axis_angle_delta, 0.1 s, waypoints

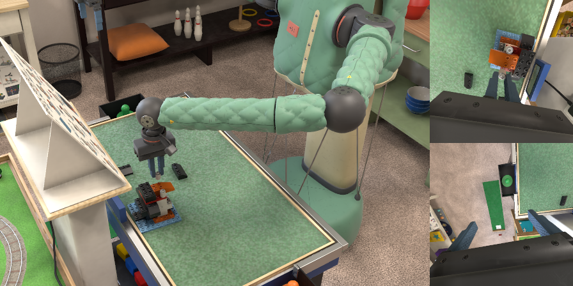R 774 -411 369, 0 0 -100, 0 100 0, 110. L 889 176 145, 0 0 -100, 98 -20 0, 14. Base. Camera 1489 1254 1198, -48 -63 -61, -80 60 1

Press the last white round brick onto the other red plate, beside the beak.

right position: 0.0 0.0 0.1; rotation: -0.39 -0.92 0.08 0.1
left position: 0.3 -0.3 -2.4; rotation: 0.01 -0.97 -0.24 0.1; gripper: 0.0
base: 0.0 0.0 0.0
